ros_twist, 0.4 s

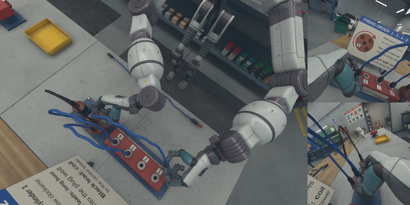R 1016 12 131, 81 -6 -59, -8 -100 0, 0, tips 25 43 132, 28 70 134, 9 54 85. L 973 330 137, 33 -73 -59, -90 -44 4, 6, tips 24 -39 133, 27 -75 135, 9 -56 78. Base. Camera 994 231 719, -31 -16 -94, -64 77 8

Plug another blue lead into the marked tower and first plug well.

right_twist: {linear: {x: -0.006, y: 0.002, z: 0.007}, angular: {x: 0.00, y: 0.00, z: 0.00}}
right_gripper: {position: 0.012}
right_thumb: {thumb_x: -0.002, thumb_y: -0.005, thumb_z: -0.001}
right_index: {index_x: -0.002, index_y: 0.003, index_z: -0.001}
right_middle: {middle_x: 0.000, middle_y: 0.004, middle_z: 0.009}
left_twist: {linear: {x: 0.000, y: 0.000, z: 0.000}, angular: {x: 0.00, y: 0.00, z: 0.00}}
left_gripper: {position: 0.000}
left_thumb: {thumb_x: 0.000, thumb_y: 0.000, thumb_z: 0.000}
left_index: {index_x: 0.000, index_y: 0.000, index_z: 0.000}
left_middle: {middle_x: 0.000, middle_y: 0.000, middle_z: 0.000}
cmd_vel: {linear: {x: 0.000, y: 0.000}, angular: {z: 0.000}}
